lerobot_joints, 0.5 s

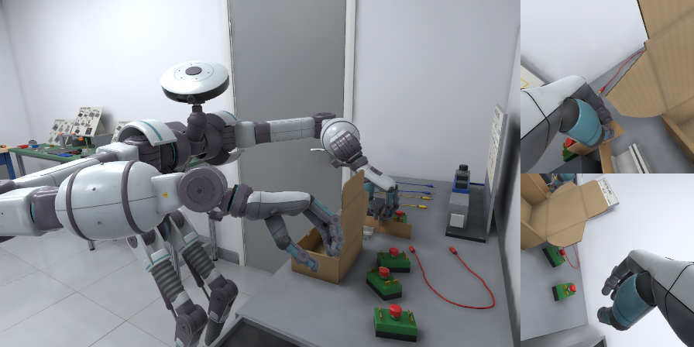R joints 112 78 -78 113 78 -27 -25, 786 -356 1096, 68 -5 -73, 46 81 37, 24, tips 22 36 153, 30 80 154, 6 81 155. L joints 124 50 -95 113 54 -70 70, 777 153 984, 6 -1 -100, -100 1 -6, 0, tips 21 -50 153, 29 -68 154, 6 -68 154. Torso joints 398. Base. Camera 997 -856 1403, -54 80 -26, 83 55 -5
{"right_j1.pos": 112.5, "right_j2.pos": 78.0, "right_j3.pos": -77.5, "right_j4.pos": 112.9, "right_j5.pos": 78.3, "right_j6.pos": -27.0, "right_j7.pos": -24.8, "right_grip.pos": 20, "right_thumb_x.pos": 21.6, "right_thumb_y.pos": 35.8, "right_thumb_z.pos": 153.0, "right_index_x.pos": 29.8, "right_index_y.pos": 80.4, "right_index_z.pos": 154.5, "right_middle_x.pos": 5.8, "right_middle_y.pos": 80.6, "right_middle_z.pos": 154.7, "left_j1.pos": 123.9, "left_j2.pos": 49.8, "left_j3.pos": -94.6, "left_j4.pos": 112.9, "left_j5.pos": 54.0, "left_j6.pos": -70.0, "left_j7.pos": 70.0, "left_grip.pos": 0, "left_thumb_x.pos": 21.4, "left_thumb_y.pos": -50.3, "left_thumb_z.pos": 152.8, "left_index_x.pos": 28.8, "left_index_y.pos": -67.6, "left_index_z.pos": 154.3, "left_middle_x.pos": 6.1, "left_middle_y.pos": -67.7, "left_middle_z.pos": 154.3, "t1.pos": 397.6, "forward.pos": 0.0, "left.pos": 0.0, "turn_left.pos": 0.0}

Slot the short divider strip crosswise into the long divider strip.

{"right_j1.pos": 112.4, "right_j2.pos": 78.0, "right_j3.pos": -77.5, "right_j4.pos": 112.9, "right_j5.pos": 78.3, "right_j6.pos": -27.0, "right_j7.pos": -24.8, "right_grip.pos": 21, "right_thumb_x.pos": 21.2, "right_thumb_y.pos": 35.7, "right_thumb_z.pos": 153.8, "right_index_x.pos": 29.8, "right_index_y.pos": 80.6, "right_index_z.pos": 154.5, "right_middle_x.pos": 5.8, "right_middle_y.pos": 81.0, "right_middle_z.pos": 154.4, "left_j1.pos": 121.9, "left_j2.pos": 49.9, "left_j3.pos": -96.0, "left_j4.pos": 113.0, "left_j5.pos": 51.1, "left_j6.pos": -68.4, "left_j7.pos": 71.7, "left_grip.pos": 0, "left_thumb_x.pos": 24.5, "left_thumb_y.pos": -76.6, "left_thumb_z.pos": 141.4, "left_index_x.pos": 28.8, "left_index_y.pos": -50.6, "left_index_z.pos": 147.2, "left_middle_x.pos": 6.1, "left_middle_y.pos": -58.7, "left_middle_z.pos": 149.3, "t1.pos": 398.0, "forward.pos": 0.1, "left.pos": 0.0, "turn_left.pos": 0.0}
